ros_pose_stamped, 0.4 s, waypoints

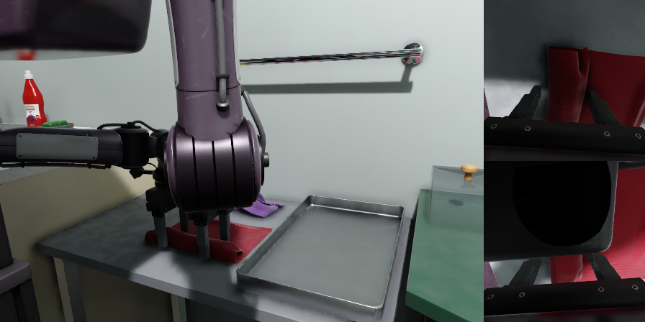R 347 -51 743, 0 -1 -100, 100 -3 0, 72. L 350 60 744, 0 0 -100, 100 -3 0, 72. Base. Camera -257 -432 1104, 86 44 -25, 44 -90 -4
right_pose: {position: {x: 0.3468, y: -0.0512, z: 0.7428}, orientation: {x: 0.717, y: 0.697, z: -0.002, w: 0.001}}
right_gripper: {position: 0.0718}
left_pose: {position: {x: 0.3502, y: 0.0601, z: 0.7438}, orientation: {x: -0.716, y: -0.698, z: -0.001, w: 0.001}}
left_gripper: {position: 0.0716}
base: {forward: 0.0000, left: 0.0000, turn_left: 0.000}

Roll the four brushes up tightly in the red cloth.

right_pose: {position: {x: 0.3470, y: -0.0506, z: 0.7347}, orientation: {x: 0.718, y: 0.697, z: 0.000, w: 0.003}}
right_gripper: {position: 0.0658}
left_pose: {position: {x: 0.3497, y: 0.0600, z: 0.7345}, orientation: {x: -0.716, y: -0.698, z: -0.001, w: 0.002}}
left_gripper: {position: 0.0656}
base: {forward: 0.0001, left: 0.0001, turn_left: 0.000}
